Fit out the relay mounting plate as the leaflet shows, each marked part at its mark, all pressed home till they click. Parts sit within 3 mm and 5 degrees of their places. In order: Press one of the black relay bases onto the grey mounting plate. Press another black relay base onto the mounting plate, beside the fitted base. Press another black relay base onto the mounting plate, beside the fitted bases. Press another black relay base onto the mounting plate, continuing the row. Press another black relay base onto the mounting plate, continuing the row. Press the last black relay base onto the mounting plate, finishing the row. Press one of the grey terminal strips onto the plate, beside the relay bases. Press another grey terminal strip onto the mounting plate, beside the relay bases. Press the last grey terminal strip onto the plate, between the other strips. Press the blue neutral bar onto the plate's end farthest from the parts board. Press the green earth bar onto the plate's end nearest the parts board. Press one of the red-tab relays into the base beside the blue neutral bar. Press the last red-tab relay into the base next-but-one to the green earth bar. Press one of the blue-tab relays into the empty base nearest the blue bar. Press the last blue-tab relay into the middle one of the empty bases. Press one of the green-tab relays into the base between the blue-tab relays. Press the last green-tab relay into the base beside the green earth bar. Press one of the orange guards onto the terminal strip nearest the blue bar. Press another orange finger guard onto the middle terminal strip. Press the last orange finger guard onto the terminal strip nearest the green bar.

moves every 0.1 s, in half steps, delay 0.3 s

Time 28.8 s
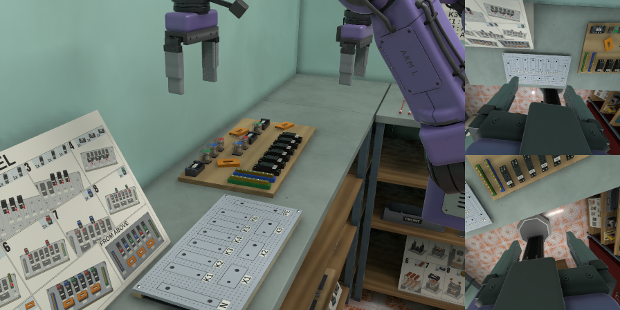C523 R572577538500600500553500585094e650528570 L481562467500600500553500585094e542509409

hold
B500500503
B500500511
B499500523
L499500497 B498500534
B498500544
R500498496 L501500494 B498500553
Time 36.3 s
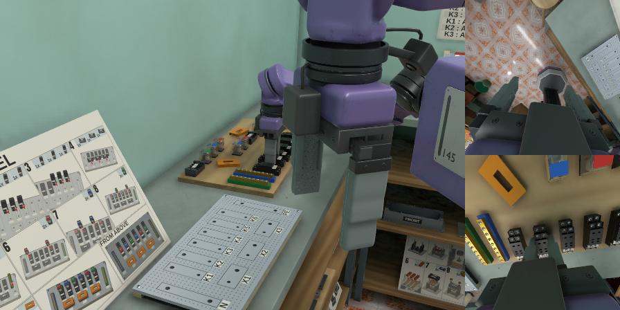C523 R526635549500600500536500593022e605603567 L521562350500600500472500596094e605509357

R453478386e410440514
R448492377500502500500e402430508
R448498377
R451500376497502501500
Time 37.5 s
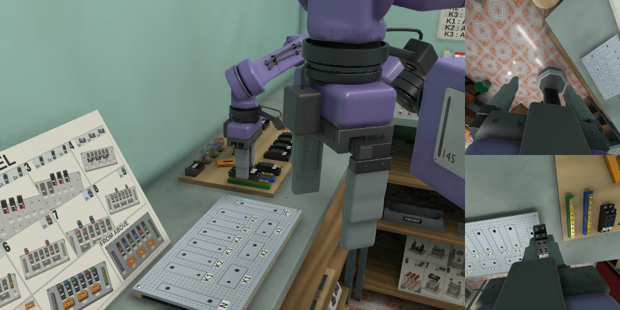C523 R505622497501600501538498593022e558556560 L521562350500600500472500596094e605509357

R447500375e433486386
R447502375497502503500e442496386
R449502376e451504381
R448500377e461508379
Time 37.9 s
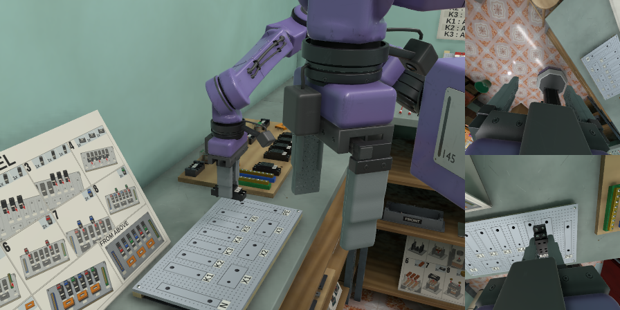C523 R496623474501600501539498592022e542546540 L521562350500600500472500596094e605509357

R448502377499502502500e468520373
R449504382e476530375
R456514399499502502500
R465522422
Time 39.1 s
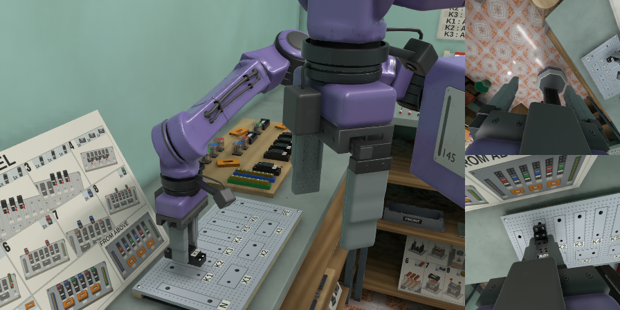C523 R478629430500600500541500591022e529554493 L521562350500600500472500596094e605509357

R497524501
R498530499
R500524500
R500522500
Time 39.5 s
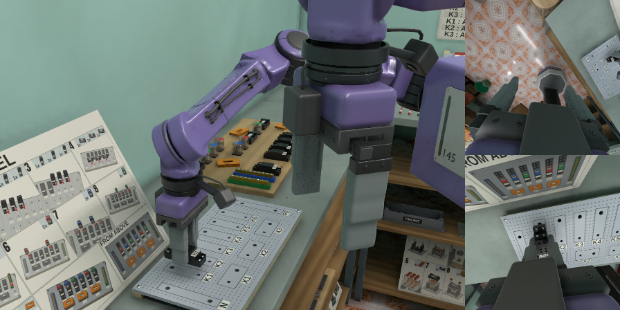C523 R478630430500600500541500591022e529554493 L521562350500600500472500596094e605509357

R502520501
R499522502
R500524500
Re497518501
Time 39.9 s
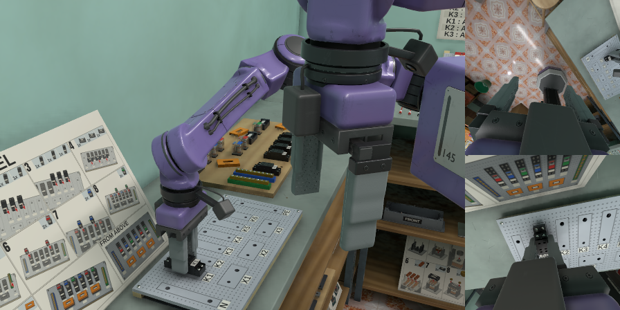C523 R478635430500600500541500591022e528557492 L521562350500600500472500596094e605509357

R499522502
R499508502
R499494502
R499492502
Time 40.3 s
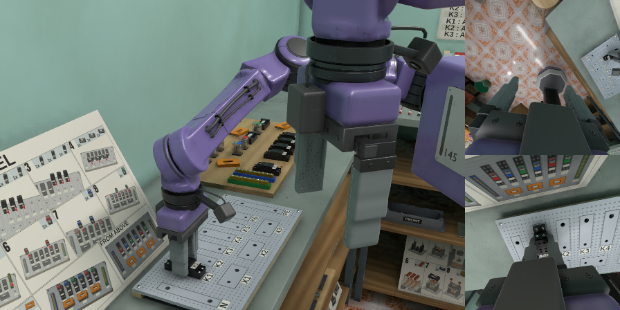C523 R478635430499600500541500591022e528558492 L522562350500600500472500596094e605509357

hold
hold
hold
hold
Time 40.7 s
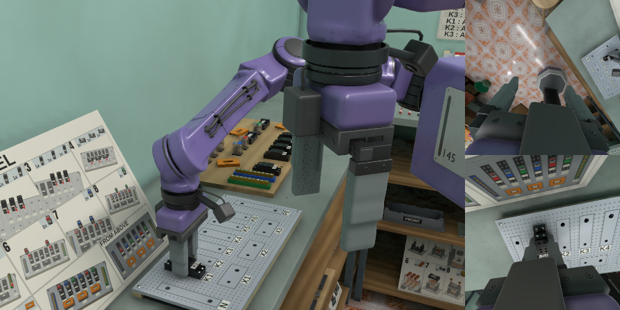C523 R478635430500600500541500591022e528557493 L521563350500600500472500596094e605509357

R499492502500500500511
hold
hold
hold
R500496500
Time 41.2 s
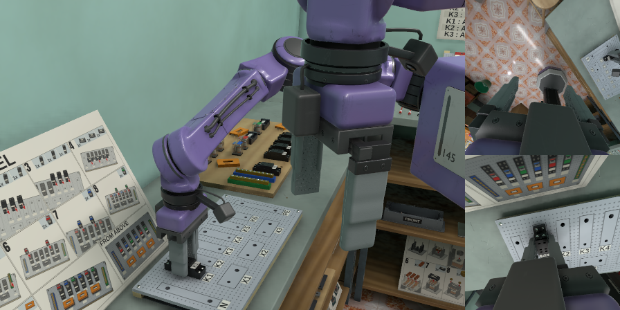C523 R477635430500600500541500591034e528557493 L521562350500600500472500596094e605509357

R500476500
R503452503
R513438528
R526438558e508452574
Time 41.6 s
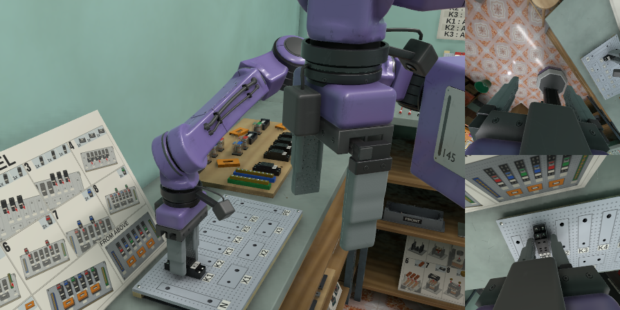C523 R478634430500600500541500591033e528557493 L521562350500600500472500596094e605509357

R537456592e513456607
R544478610e519468621
R548496621501498498500e527478624
R550502622e534488623
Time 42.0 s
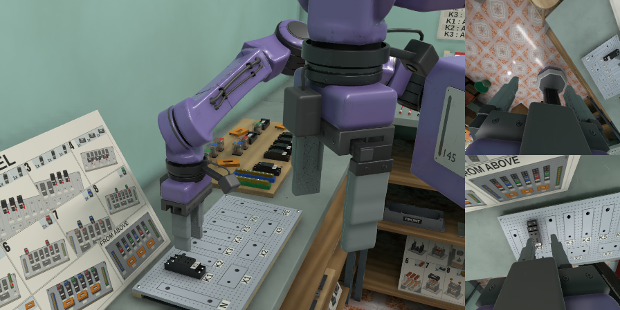C523 R480624436499600500541500591033e529550499 L521562350500600500472500596094e605509357

R550504622501498498500
R550504622
R551504624
R551504624e567524614
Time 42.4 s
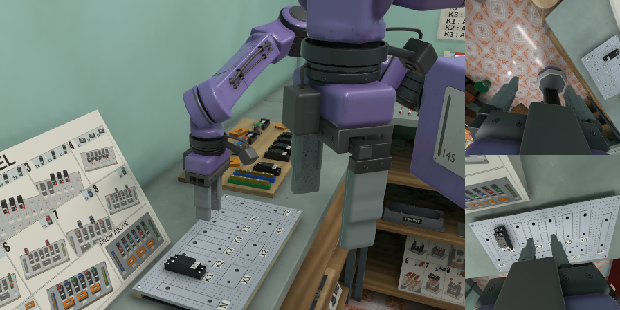C523 R489622458499600500540501592033e534545522 L521562350500600500472500596094e605509357

R552506623501498498500e573540610
R550504622e580554605
R550504622
R550504622
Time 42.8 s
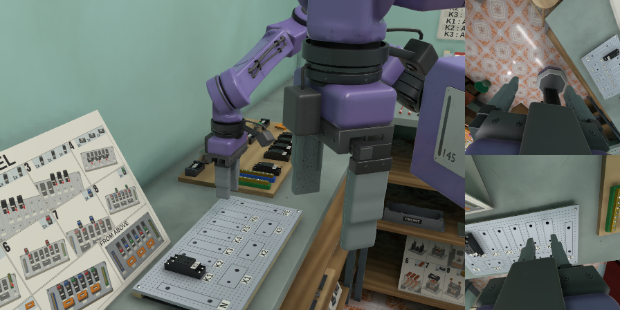C523 R497623480499600499540501592033e544547544 L521562350500600500472500596094e605509357

R552506621503498497500
R552506621
R551506620
R550506622501498498500
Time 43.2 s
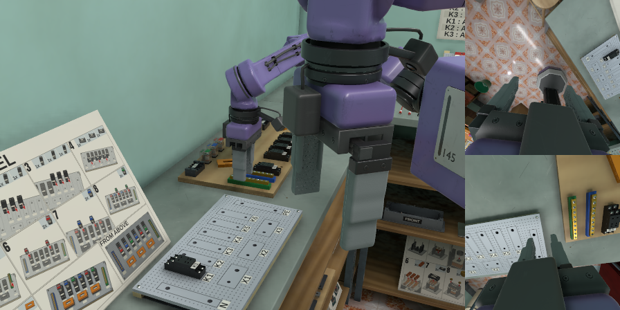C523 R506623502499600499539501592033e561558563 L521562350500600500472500596094e605509357

R550506622
R551506624
R551504624
R551504624
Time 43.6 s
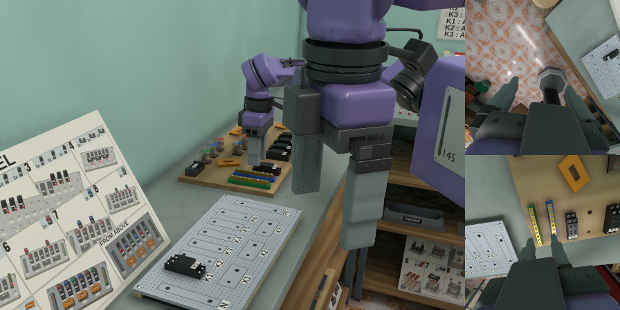C523 R515624524499600499537502593033e581581572 L521562350500600500472500596094e605509357

R550504622503498497500
R550504622e573516489
R551504624e567498493
R551504624503500499500e566486495
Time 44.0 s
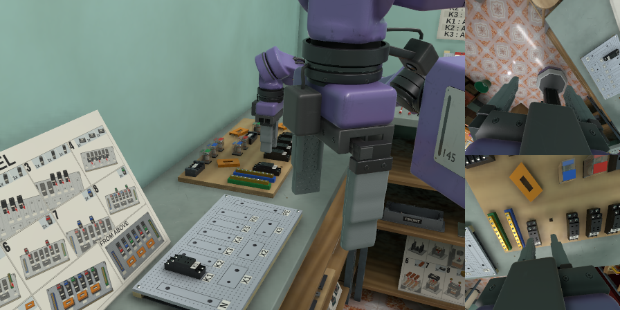C523 R524624546499600499537502593033e599595571 L521562350500600500472500596094e605509357

R551504624e557484495
R551504624503498499500e545488494
R550508622e536492494
R546510611e527496495
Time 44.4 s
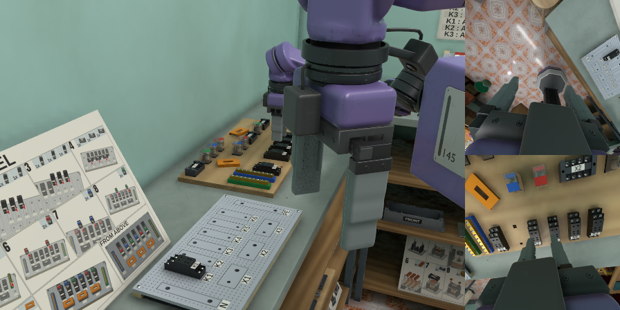C523 R533625568499600499536501593033e612596569 L521562350500600500472500596094e605509357

R537520587
R525524560
R514520533
hold
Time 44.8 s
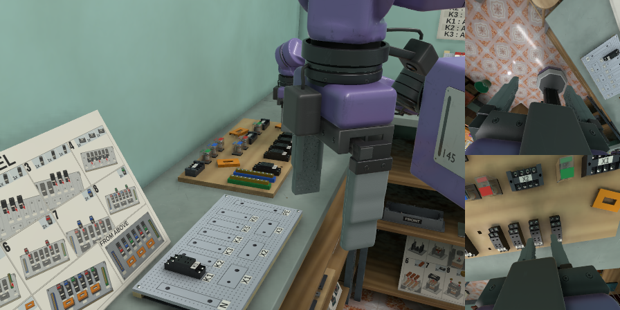C523 R541627589500600499535501594033e619595568 L521562350500600500472500596094e605509357

hold
hold
R500516500
R498534499
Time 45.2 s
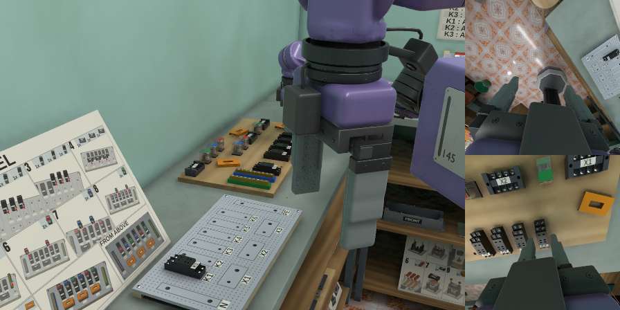C523 R544630595500600500535500594033e620597567 L521562350500600500472500596094e605509357

R498542499
R498536499
R500522500
hold
hold
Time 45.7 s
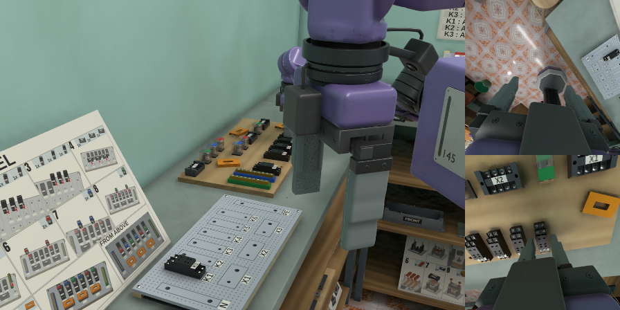C523 R544634595500600500536500593033e620599566 L521562350500600500472500596094e605509357

hold
R500498500500500500467
hold
hold
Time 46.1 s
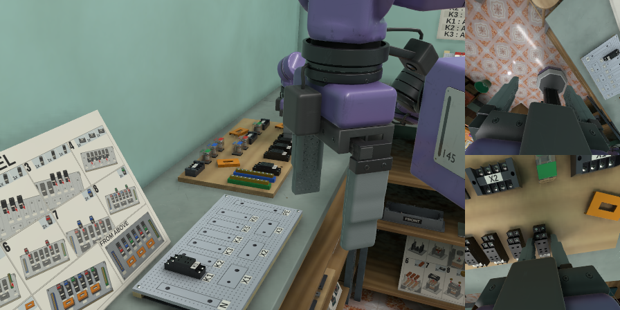C523 R544637595500600500535500593033e620601565 L521562350500600500472500596094e605509357

hold
R501500498
hold
hold
R500500500
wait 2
R500486500e497500501
R500468500
R499442497
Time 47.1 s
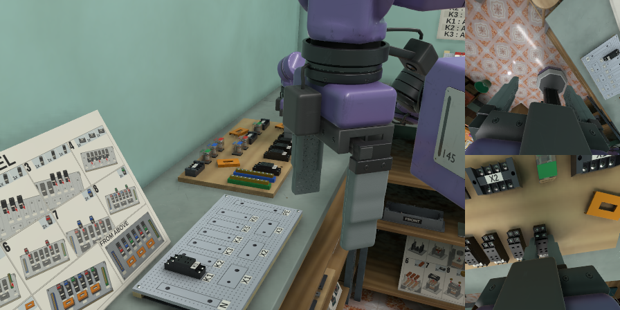C523 R544637595500600500536500593022e620601565 L521562350500600500472500596094e605509357

R498424490
R484430458
R468448421e490458517
R456474394e483470514
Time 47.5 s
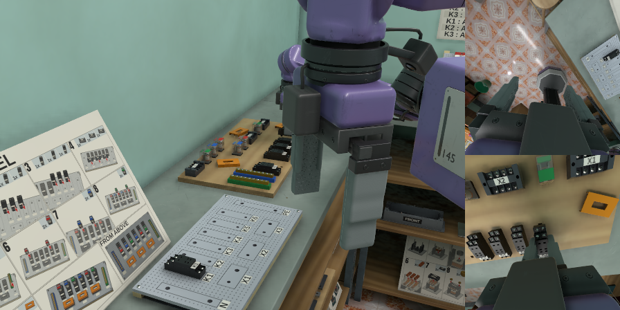C523 R543630595500600500536500593022e620598566 L521562350500600500472500596094e605509357

R452488383e476476513
R454498380497502501500e467476514
R454502380e460478515
R454502380e447474515
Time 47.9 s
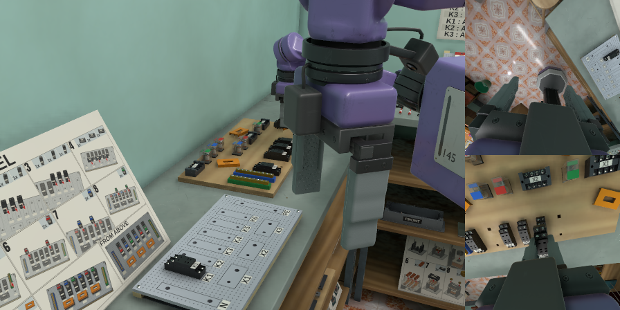C523 R538622581500600501536499593022e618590570 L521562350500600500472500596094e605509357

R452502379e436474515
R452500379500502500500e430474514
R452500379
R452500379
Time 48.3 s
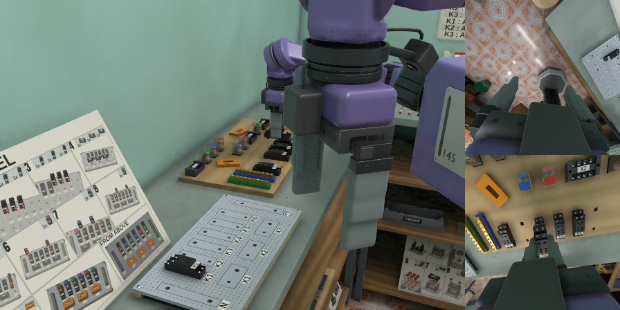C523 R529622559500600501536500593022e611585572 L521562350500600500472500596094e605509357

R452500379
R451500381497502501500
R451500381
R451500381
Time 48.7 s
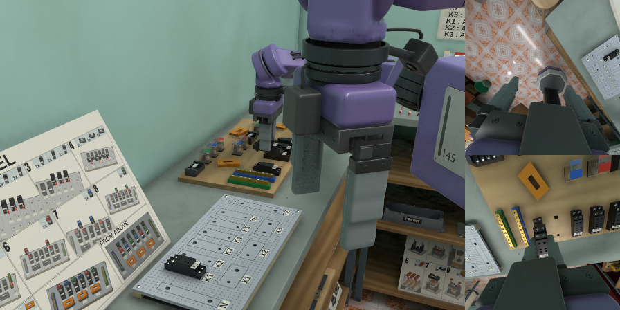C523 R521622537500600501537499593022e597580574 L521562350500600500472500596094e605509357

R451500381
R451500381499502502500
R451500381
R452500379
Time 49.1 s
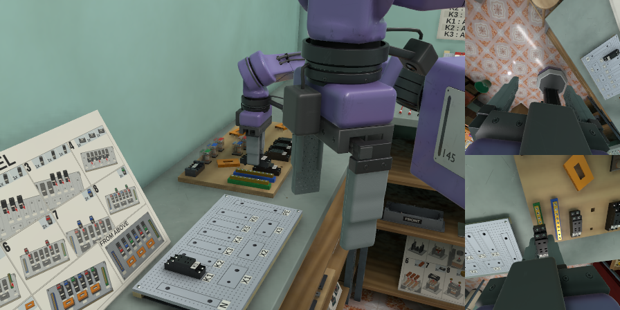C523 R512622515501600501538499592022e577572571 L521562350500600500472500596094e605509357

R452500379
R449500380498502504500
R449500380e417476407
R449500380e424484401
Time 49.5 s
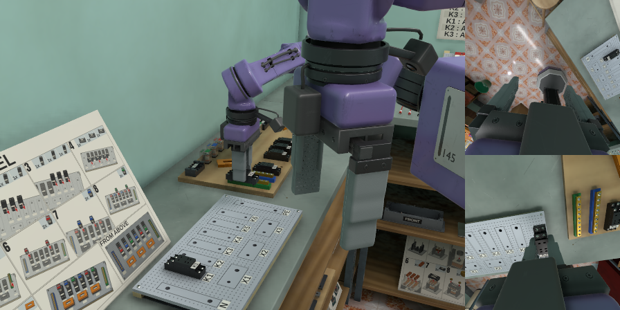C523 R504622493501600501539499592022e557564561 L521562350500600500472500596094e605509357

R451498381e431492396
R451498381499502502500
R451498381
R451502385
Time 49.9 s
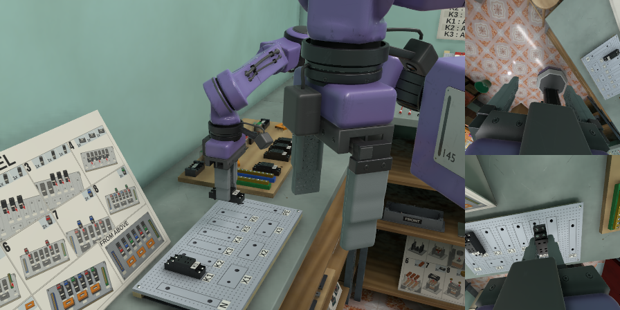C523 R494622469501600501539499592022e538558539 L521562350500600500472500596094e605509357

R455506391498502504500e467510390
R462514414
R472518441
R483512470
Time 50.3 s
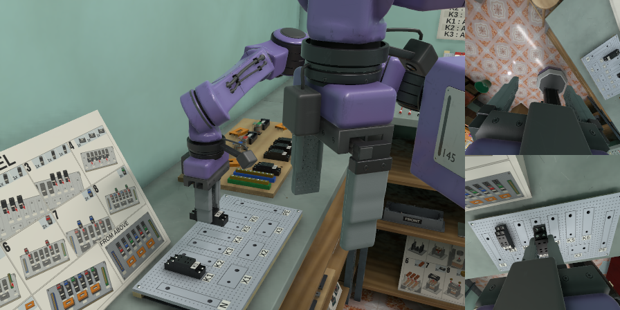C523 R487623450501600501540499592022e531557523 L521562350500600500472500596094e605509357

hold
hold
R499500502
hold
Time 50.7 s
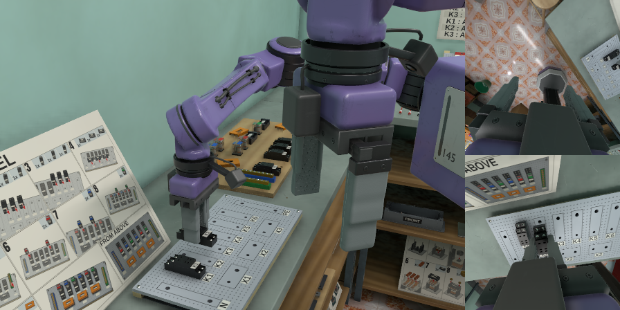C523 R482625439500600500541500591022e528559509 L521562350500600500472500596094e605509357

R500502500
R500516500
R499530502
R499536502
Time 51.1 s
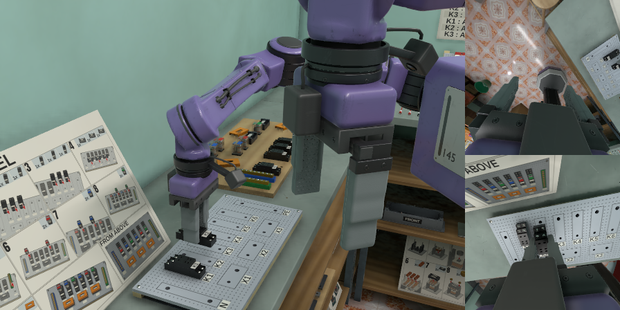C523 R482626440500600500541500591022e528559509 L521562350500600500472500596094e605509357

R498534499
R500528500
R500524500
R500520500
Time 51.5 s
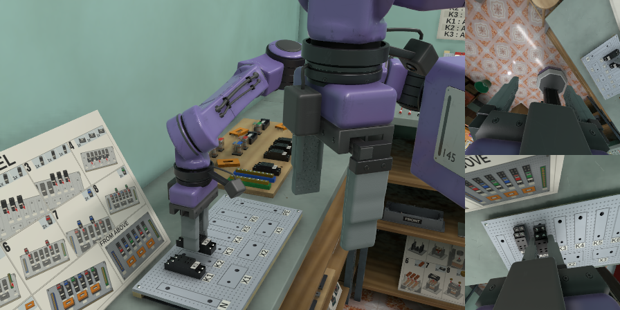C523 R482631440500600500541500591022e527561509 L521562350500600500472500596094e605509357

R500522500e498518499
R500522500
R500526500
hold
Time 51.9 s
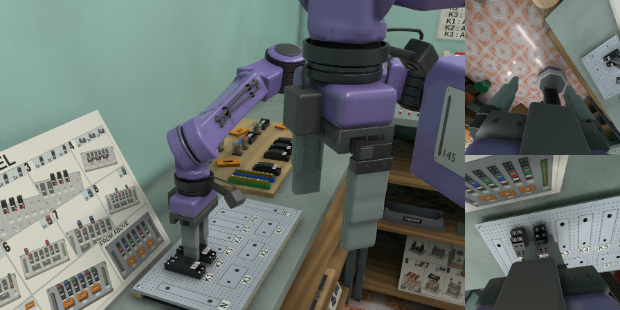C523 R482635440500600500541500591022e527563508 L521562350500600500472500596094e605509357

hold
R499510502
R499496502
R499494502
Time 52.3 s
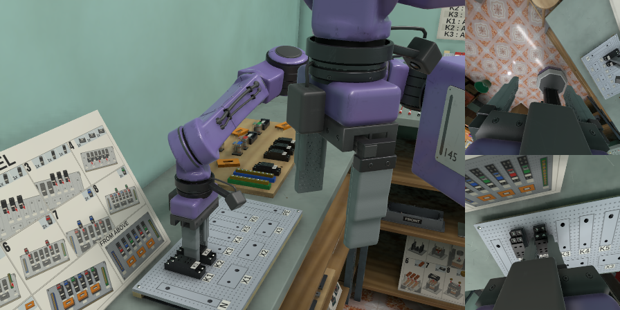C523 R482635440499600500541500591022e527564508 L522562350500600500472500596094e605509357

hold
R500494500500500500500
hold
hold
